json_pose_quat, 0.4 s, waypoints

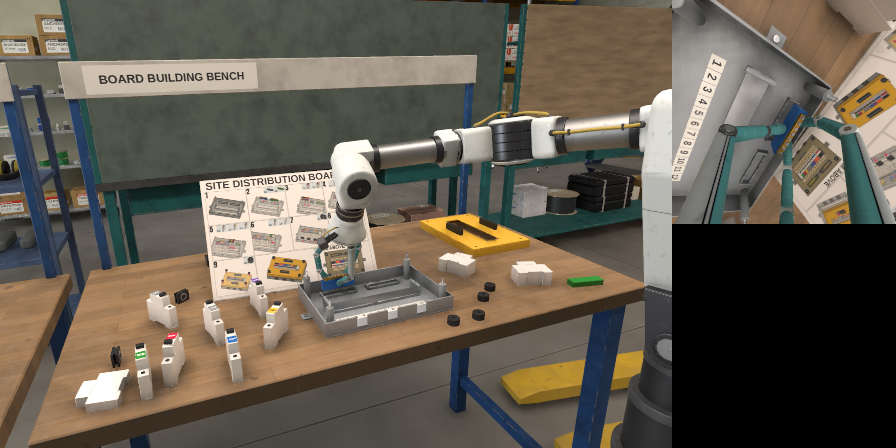R 617 213 40, 36 -9 -93, 90 -23 38, 24, tips 0 -2 195, 20 17 201, -19 18 201. Base. Camera -191 760 497, 79 -53 -30, -57 -82 -3
{"arm": {"position": [0.617, 0.213, 0.040], "rotation": [0.151, 0.775, 0.602, 0.118], "gripper": 0.024, "thumb": [0.000, -0.002, 0.195], "index": [0.020, 0.017, 0.201], "middle": [-0.019, 0.018, 0.201]}, "base": [0.000, 0.000, 0.000]}

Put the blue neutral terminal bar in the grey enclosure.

{"arm": {"position": [0.615, 0.211, 0.028], "rotation": [0.133, 0.781, 0.600, 0.109], "gripper": 0.009, "thumb": [0.000, 0.027, 0.180], "index": [0.007, -0.009, 0.194], "middle": [-0.007, -0.007, 0.194]}, "base": [0.000, 0.001, 0.000]}
